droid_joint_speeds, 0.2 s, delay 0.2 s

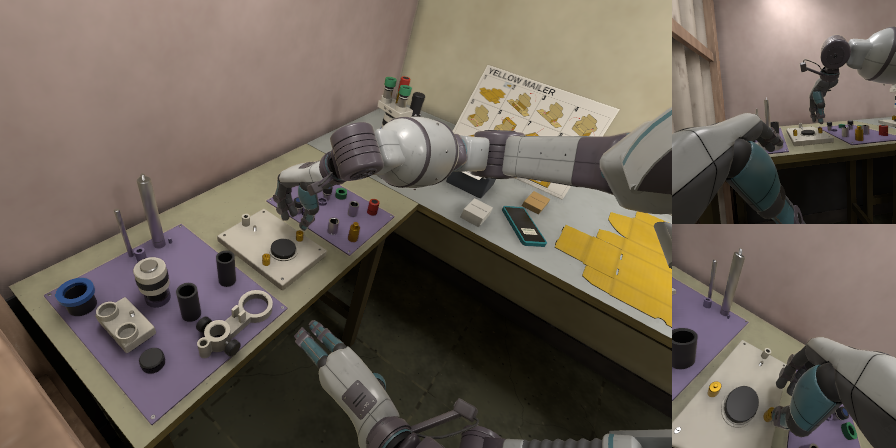R joints 70 50 -50 122 28 -95 73, 680 -231 74, 0 -1 -100, 94 -35 1, 28, tips 21 34 153, 34 82 154, 9 82 155. L joints 1 12 -12 141 28 -42 9, 458 18 31, 32 -60 -73, -89 9 -46, 119, tips 21 14 152, 30 -130 154, 6 -130 154. Torso joints 420. Base. Camera 402 366 636, 22 -72 -65, -91 -39 13

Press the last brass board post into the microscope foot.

[-0.03, 0.00, -0.01, -0.03, -0.02, 0.04, 0.00, 0.76, 0.000, 0.000, 0.000, 0.000, 0.000, 0.000, 0.000, 0.000, 0.000, 0.00, 0.00, 0.00, 0.00, 0.00, 0.00, 0.00, 0.00, 0.000, 0.000, 0.000, 0.000, 0.000, 0.000, 0.000, 0.000, 0.000, 0.000, 0.000, 0.000, 0.00]
